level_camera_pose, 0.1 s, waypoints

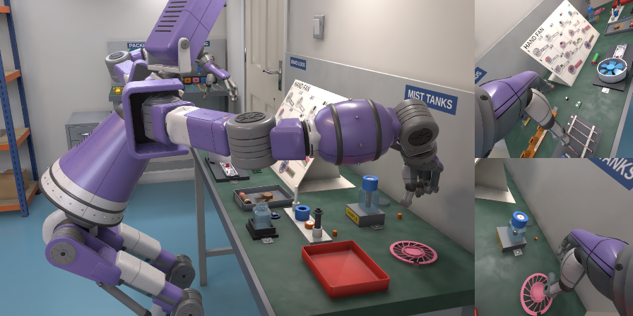R 369 379 848, 0 100 1, 65 0 76, 28, tips 17 17 107, 16 76 107, 6 44 74, -10 40 66. L -73 293 1659, 0 100 0, -93 0 37, 96, tips 15 12 123, 21 -106 124, 4 -106 125, -13 -107 122. Base. Camera 480, 0 31 95, 100 1 0
R592595462500600501565500576028t500500500i500500500m500500500r500500500 L482573665500600500407500537096t500500500i500500500m500500500r500500500 B500500500

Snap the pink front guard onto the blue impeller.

R593607447500600500568500574028
